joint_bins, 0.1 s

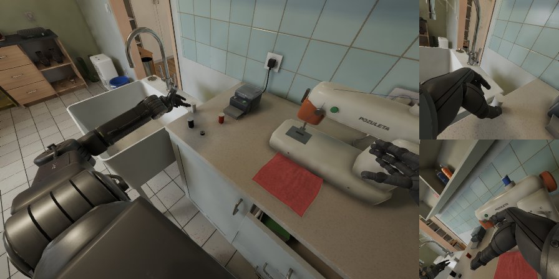R joints 18 60 -13 141 -129 34 -74, 444 -110 254, 17 97 -15, 98 -17 3, 81, tips 13 -10 103, 18 89 104, 3 90 105, -11 90 102, -24 88 86. L joints -4 65 3 99 29 -36 109, 567 503 76, 75 -37 -54, -44 -90 0, 28, tips 13 -11 104, 12 -67 105, 6 -37 62, -9 -34 55, -18 -33 50. Torso joints 730. Camera 118 47 499, 55 39 -74, 58 -81 0

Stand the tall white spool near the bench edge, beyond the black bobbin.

128 128 128 128 128 128 128 255 128 128 128 128 128 128 128 128 128 128 128 128 128 128 128 129 128 127 127 128 128 128 89 128 128 128 128 128 128 128 128 128 128 128 128 128 128 128 128
